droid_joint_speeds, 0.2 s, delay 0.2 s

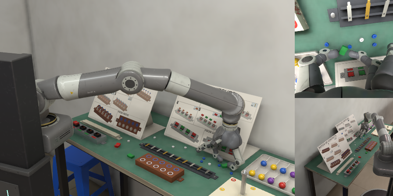R joints 76 71 10 41 -28 82 -154, 316 -709 17, 9 5 -100, 51 86 9, 27, tips 0 -27 158, 30 124 157, 0 24 160, -30 124 158. Torso joints 725. Base. Camera -922 -872 760, 87 36 -35, 38 -93 -1

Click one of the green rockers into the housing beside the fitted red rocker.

[0.00, 0.01, 0.00, -0.01, 0.00, -0.01, 0.00, 0.82, 0.000, 0.000, 0.000, 0.000, 0.000, 0.000, 0.000, 0.000, 0.000, 0.000, 0.000, 0.000, 0.000, 0.000, 0.000, 0.00]
